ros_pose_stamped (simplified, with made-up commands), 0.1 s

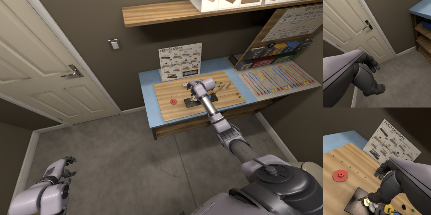R 559 -489 166, 1 1 -100, 97 -25 1, 51, tips 15 14 124, 23 80 126, 5 80 125, -11 40 66, -27 37 59. L 441 389 206, 0 0 -100, -100 0 0, 44, tips 15 -18 124, 23 -76 126, 5 -76 125, -13 -76 122, -34 -77 109. Base. Head -29 62. Camera 216 -32 871, 41 -23 -88, -49 -87 0
right_pose: {position: {x: 0.5588, y: -0.4895, z: 0.1664}, orientation: {x: 0.791, y: 0.612, z: 0.005, w: 0.000}}
right_gripper: {position: 0.0506}
right_thumb: {thumb_x: 0.0153, thumb_y: 0.0141, thumb_z: 0.1244}
right_index: {index_x: 0.0234, index_y: 0.0796, index_z: 0.1255}
right_middle: {middle_x: 0.0050, middle_y: 0.0798, middle_z: 0.1254}
right_ring: {ring_x: -0.0113, ring_y: 0.0400, ring_z: 0.0658}
right_little: {little_x: -0.0270, little_y: 0.0372, little_z: 0.0594}
left_pose: {position: {x: 0.4405, y: 0.3893, z: 0.2064}, orientation: {x: -0.707, y: 0.707, z: 0.002, w: 0.002}}
left_gripper: {position: 0.0437}
left_thumb: {thumb_x: 0.0148, thumb_y: -0.0175, thumb_z: 0.1243}
left_index: {index_x: 0.0231, index_y: -0.0764, index_z: 0.1256}
left_middle: {middle_x: 0.0050, middle_y: -0.0760, middle_z: 0.1251}
left_ring: {ring_x: -0.0134, ring_y: -0.0762, ring_z: 0.1217}
left_little: {little_x: -0.0343, little_y: -0.0769, little_z: 0.1095}
base: {forward: 0.0000, left: 0.0000, turn_left: 0.000}
head: {pan: -0.512, tilt: 1.081}

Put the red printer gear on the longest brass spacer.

right_pose: {position: {x: 0.5786, y: -0.4501, z: 0.1464}, orientation: {x: 0.790, y: 0.613, z: 0.005, w: -0.001}}
right_gripper: {position: 0.0510}
right_thumb: {thumb_x: 0.0154, thumb_y: 0.0144, thumb_z: 0.1244}
right_index: {index_x: 0.0233, index_y: 0.0798, index_z: 0.1255}
right_middle: {middle_x: 0.0050, middle_y: 0.0797, middle_z: 0.1255}
right_ring: {ring_x: -0.0115, ring_y: 0.0400, ring_z: 0.0659}
right_little: {little_x: -0.0272, little_y: 0.0372, little_z: 0.0595}
left_pose: {position: {x: 0.4406, y: 0.3894, z: 0.2064}, orientation: {x: -0.707, y: 0.707, z: 0.001, w: 0.001}}
left_gripper: {position: 0.0439}
left_thumb: {thumb_x: 0.0144, thumb_y: -0.0169, thumb_z: 0.1241}
left_index: {index_x: 0.0235, index_y: -0.0764, index_z: 0.1257}
left_middle: {middle_x: 0.0050, middle_y: -0.0760, middle_z: 0.1252}
left_ring: {ring_x: -0.0136, ring_y: -0.0760, ring_z: 0.1217}
left_little: {little_x: -0.0347, little_y: -0.0766, little_z: 0.1095}
head: {pan: -0.510, tilt: 1.079}
